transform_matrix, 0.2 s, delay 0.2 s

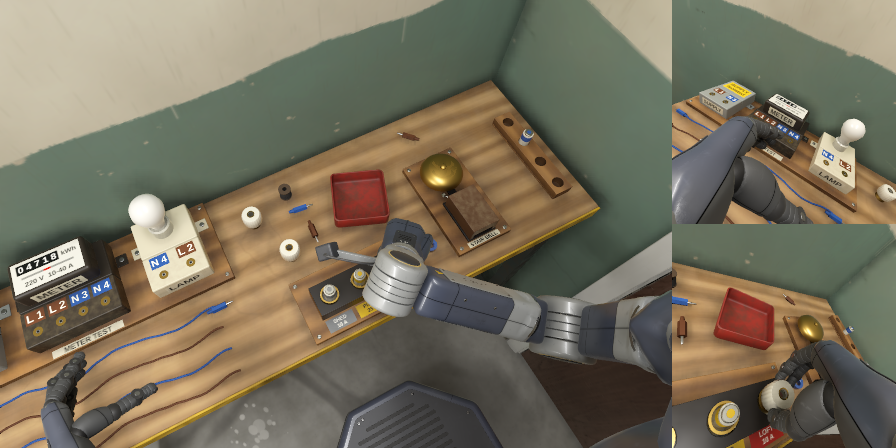R 401 -64 84, 1 1 -100, 71 -71 0, 31, tips 14 24 124, 23 70 125, 5 69 126, -10 43 56, -22 41 51. L 400 401 171, 56 -60 -58, -73 -69 0, 96, tips 15 12 123, 21 -106 124, 4 -106 125, -13 -107 122, -28 -104 102. Base. Camera 169 142 854, 39 -17 -90, -45 -89 -2
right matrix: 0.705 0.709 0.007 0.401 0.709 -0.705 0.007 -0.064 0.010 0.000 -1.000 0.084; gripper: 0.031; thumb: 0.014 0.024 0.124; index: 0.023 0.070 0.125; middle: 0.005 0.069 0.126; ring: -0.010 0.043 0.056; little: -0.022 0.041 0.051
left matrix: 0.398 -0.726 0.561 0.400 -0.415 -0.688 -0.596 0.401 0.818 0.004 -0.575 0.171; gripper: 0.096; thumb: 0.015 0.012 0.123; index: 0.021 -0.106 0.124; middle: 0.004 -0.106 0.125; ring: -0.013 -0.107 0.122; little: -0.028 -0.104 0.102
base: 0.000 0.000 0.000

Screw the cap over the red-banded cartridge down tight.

right matrix: 0.499 0.867 0.005 0.401 0.867 -0.499 -0.005 -0.063 -0.002 0.007 -1.000 0.083; gripper: 0.040; thumb: 0.014 0.019 0.125; index: 0.023 0.075 0.125; middle: 0.005 0.074 0.126; ring: -0.011 0.043 0.056; little: -0.021 0.041 0.051
left matrix: 0.398 -0.726 0.561 0.401 -0.415 -0.687 -0.596 0.401 0.818 0.004 -0.575 0.171
